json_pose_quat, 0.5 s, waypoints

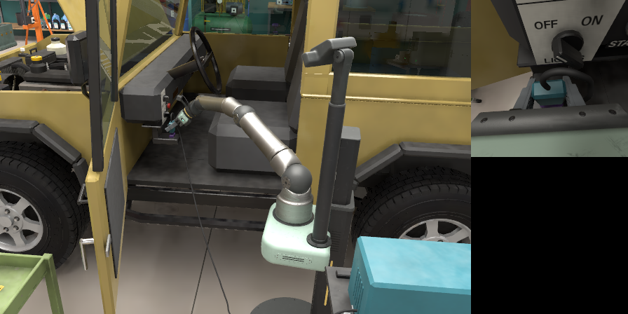R 731 -468 981, 77 10 -63, 13 -99 1, 44. Base. Camera -21 1466 1802, 18 -88 -43, -98 -21 3
{"arm": {"position": [0.731, -0.468, 0.981], "rotation": [0.027, -0.901, -0.062, -0.428], "gripper": 0.044}, "base": [0.000, 0.000, 0.000]}

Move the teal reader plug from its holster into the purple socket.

{"arm": {"position": [0.731, -0.468, 0.961], "rotation": [0.028, -0.902, -0.056, -0.428], "gripper": 0.034}}
